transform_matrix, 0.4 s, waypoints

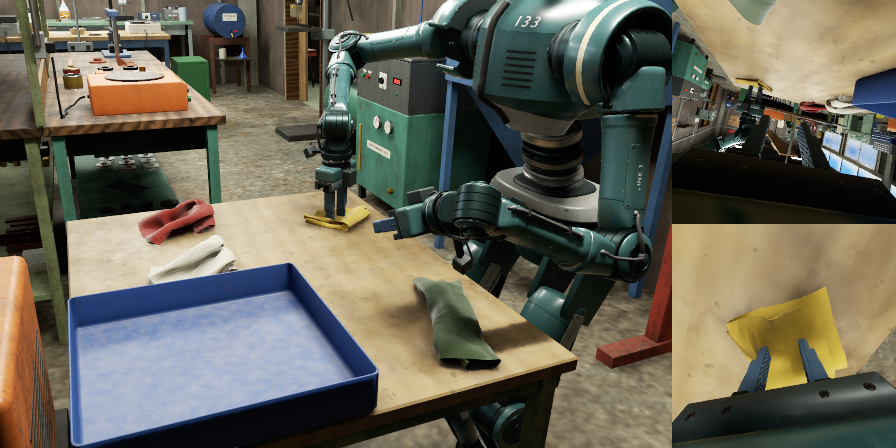R 345 -253 16, -1 -1 -100, -80 -59 1, 40. L 398 109 135, 16 -89 -42, 98 18 -1, 40. Base. Camera 873 958 518, -37 -85 -37, -92 40 2
right matrix: 0.595 -0.804 -0.005 0.345 -0.804 -0.595 -0.009 -0.253 0.004 0.010 -1.000 0.016; gripper: 0.040
left matrix: -0.086 0.984 0.156 0.398 0.413 0.177 -0.893 0.109 -0.907 -0.012 -0.422 0.135; gripper: 0.040
base: 0.000 0.000 0.000

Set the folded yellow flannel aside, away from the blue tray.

right matrix: 0.408 -0.913 -0.009 0.321 -0.913 -0.408 -0.008 -0.297 0.003 0.011 -1.000 0.014
left matrix: -0.086 0.984 0.155 0.398 0.413 0.177 -0.893 0.109 -0.907 -0.013 -0.422 0.135
